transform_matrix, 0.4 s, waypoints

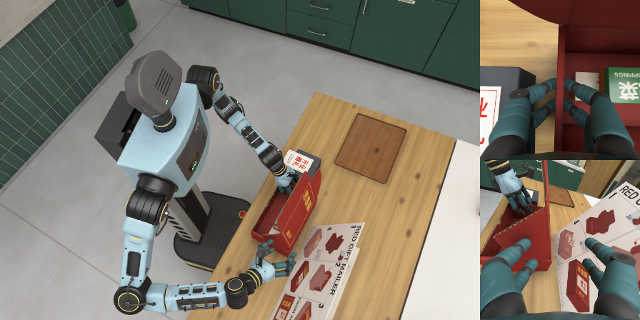R 443 -199 958, 44 78 -45, 89 -34 30, 78, tips 18 -50 130, 19 44 131, -19 44 131, -19 -44 131. L 432 89 839, 47 -11 -87, -23 -97 -1, 3, tips 19 10 130, 19 -9 131, -19 -10 130, -19 9 130. Base. Camera 500 -453 2088, -23 44 -87, 95 28 -11
right matrix: -0.079 0.893 0.442 0.443 0.534 -0.336 0.775 -0.199 0.842 0.298 -0.451 0.958; gripper: 0.078; thumb: 0.018 -0.050 0.130; index: 0.019 0.044 0.131; middle: -0.019 0.044 0.131; ring: -0.019 -0.044 0.131
left matrix: 0.849 -0.233 0.475 0.432 -0.207 -0.972 -0.108 0.089 0.487 -0.007 -0.874 0.839; gripper: 0.003; thumb: 0.019 0.010 0.130; index: 0.019 -0.009 0.131; middle: -0.019 -0.010 0.130; ring: -0.019 0.009 0.130
base: 0.000 0.000 0.000

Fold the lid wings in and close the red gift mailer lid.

right matrix: -0.029 0.910 0.413 0.455 0.523 -0.339 0.782 -0.165 0.852 0.239 -0.466 0.959; gripper: 0.073; thumb: 0.019 -0.046 0.131; index: 0.019 0.043 0.131; middle: -0.019 0.043 0.131; ring: -0.019 -0.042 0.131
left matrix: 0.852 -0.228 0.471 0.432 -0.202 -0.974 -0.105 0.090 0.482 -0.006 -0.876 0.833; gripper: 0.000; thumb: 0.019 -0.016 0.115; index: 0.019 0.024 0.106; middle: -0.019 0.025 0.106; ring: -0.019 -0.026 0.106
